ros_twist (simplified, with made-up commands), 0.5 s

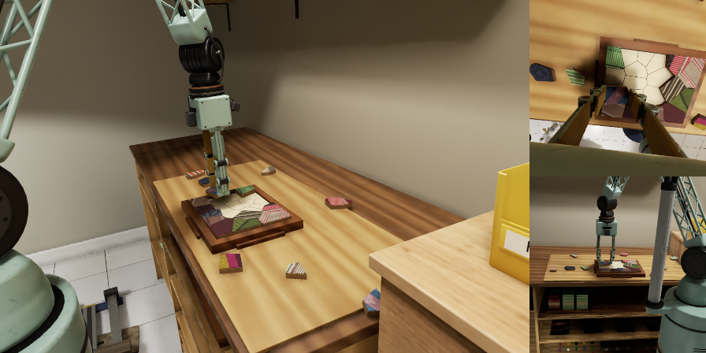R 492 374 881, 1 -2 -100, 0 -100 2, 56. Base. Camera 236 -559 1230, 37 87 -33, 91 -41 -7

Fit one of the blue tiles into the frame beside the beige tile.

twist: {linear: {x: -0.005, y: 0.009, z: -0.007}, angular: {x: -0.01, y: 0.00, z: 0.02}}
gripper: {position: 0.047}
cmd_vel: {linear: {x: 0.000, y: 0.000}, angular: {z: 0.000}}
